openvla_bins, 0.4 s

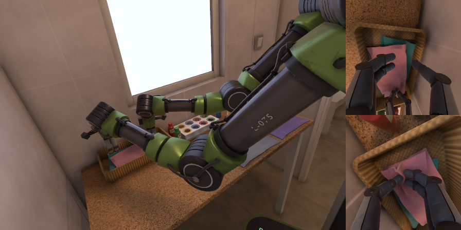R -101 119 840, 12 85 51, 26 47 -84, 0, tips 0 -9 143, 12 9 145, -12 7 145. L -268 133 721, -3 75 66, -54 -57 62, 34, tips 0 26 145, 12 -25 146, -12 -25 147. Base. Camera 517, -13 -88 -45

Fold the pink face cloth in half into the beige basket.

127 128 130 143 125 130 37 128 114 132 128 140 131 128 140 131 128 128 128 128 128 128 69 128 128 128 128 128 128 128 128 128 128 128 128
